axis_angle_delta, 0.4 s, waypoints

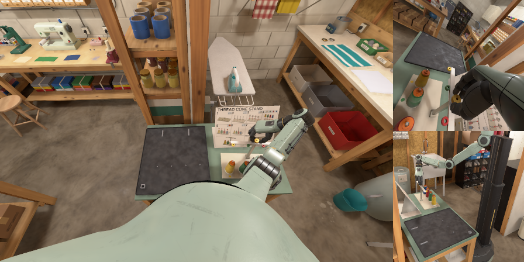R 635 -231 1057, 0 0 -100, 24 97 0, 20, tips 21 36 148, 31 75 150, 8 75 149, -14 51 67. Base. Head 12 54. Camera 101 15 1806, 57 12 -81, 20 -98 0

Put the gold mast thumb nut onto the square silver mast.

position: -0.1 0.0 -0.4; gripper: 0.5; thumb: 0.2 1.2 -0.3; index: -0.1 -0.6 -0.1; middle: 0.0 -0.5 -0.1; ring: 0.0 -0.1 0.1
base: 0.0 0.0 0.0
